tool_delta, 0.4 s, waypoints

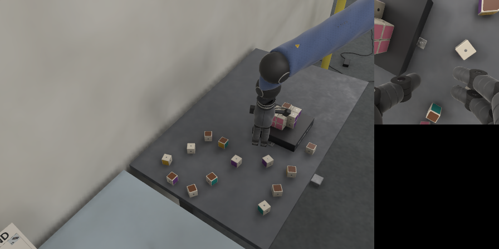R 209 890 847, 2 98 19, -27 18 -95, 45, tips 0 -34 176, 15 33 178, -15 33 178. Base. Camera 1013, -6 70 72, 100 8 0

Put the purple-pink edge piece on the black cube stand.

R420577545504514552501t500500500i500501500m500500500 B500500500
